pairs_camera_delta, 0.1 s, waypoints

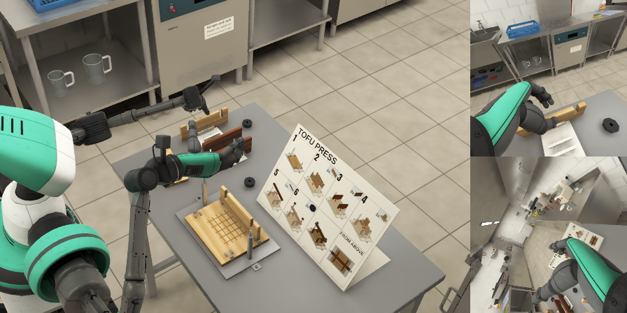R -43 -51 1276, 24 -65 72, 93 36 2, 96, tips 15 -12 123, 21 106 124, 4 106 125, -13 107 122, -28 104 102. L -112 -170 2003, 37 45 81, 56 59 -58, 25, tips 15 -26 125, 23 -66 125, 7 -67 125, -10 -41 66, -22 -39 59. Base. Camera 1409, 1 -71 -70

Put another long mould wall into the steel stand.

R: position x=+0 y=+0 z=+0 | L: position x=+0 y=+1 z=-1 rotation rx=+0.1 ry=+0.2 rz=+0.1 grip=-1 thumb thumb_x=+0 thumb_y=+0 thumb_z=+0 index index_x=+0 index_y=+1 index_z=+0 middle middle_x=+0 middle_y=+1 middle_z=+0 ring ring_x=+0 ring_y=+0 ring_z=+0 little little_x=+1 little_y=+0 little_z=-1 | base forward=+0 left=+0 turn_left=+0.0
